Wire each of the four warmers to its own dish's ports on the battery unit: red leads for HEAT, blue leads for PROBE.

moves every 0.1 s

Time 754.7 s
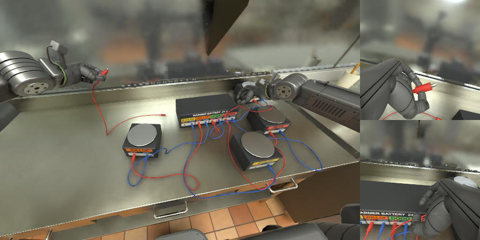C545 R568590368447584511518498598009t514524591i515555592m505537563r492534555l482533549e623553272 L438551356567555550559502419003t514472590i515452591m505462553r491464547l482465543e381534252 E490545

L489426483507475484500
L489427484510475484500e502484491
L489428484512475484500e505481494
L490428485514475484500e507479498
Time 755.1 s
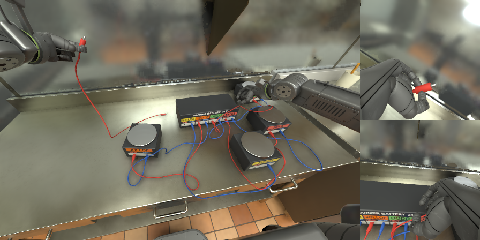C545 R568590368447584511518498598009t514524591i515555592m505537563r492534555l482533549e623553272 L434528352558537572578497438003t514472590i515452591m505462553r491464547l482465543e381530248 E490545

L491428485515476484500e509478501
L491427485514479486500e511477502
L491426486513483487500e512477502
L490424486511489490500e512477501
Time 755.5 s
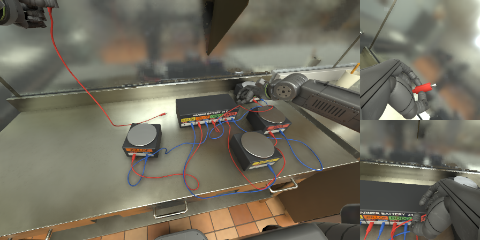C545 R568590368447584511518498598009t514524591i515555592m505537563r492534555l482533549e623553272 L431507348546519587589493454003t514472590i515452591m505462553r491464547l482465543e383523248 E490545

L491422486510494492500e512477499
L491422486511497492500e512478499
L491421486512498491500e513479500
L491422487515498489500e513480502
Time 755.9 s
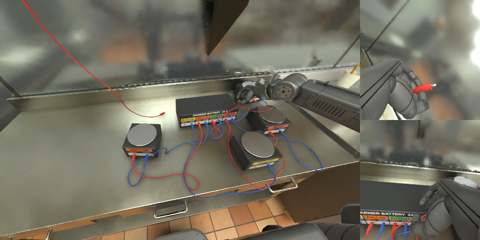C545 R568590368447584511518498598009t514524591i515555592m505537563r492534555l482533549e623553272 L428482345542505590590489458003t514472590i515452591m505462553r491464547l482465543e387516247 E490545

L491423488517498487500e514481504
L492423489518498486500e516481506
L492423489519498486500e519480508
L493423490519498486500e523478509
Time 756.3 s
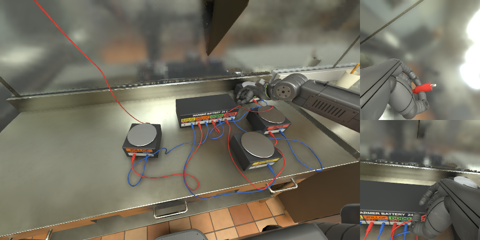C545 R568590368447584511518498598009t514524591i515555592m505537563r492534555l482533549e623553272 L425457342540483590589483457003t514472590i515452591m505462553r491464547l482465543e392509249 E490545

L494423490519497486500e527476511
L494423491518497487500e532474512
L495423491516498488500e538472514
L495427493512498491500e544471514
